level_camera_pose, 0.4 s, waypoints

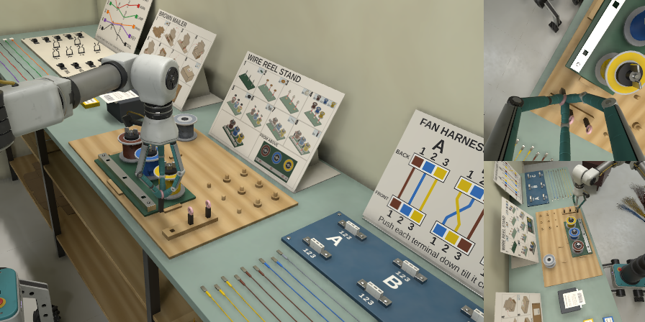R -155 647 948, 0 100 0, 79 -1 61, 0, tips 0 -6 198, 5 4 198, -3 3 198. Base. Camera 747, 2 50 86, 100 -5 0
R461662487500600500579499561000t500500500i500500500m500500500 B500500500

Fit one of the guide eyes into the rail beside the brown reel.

R433661525499600500580500561013t500514494i482489491m518489491
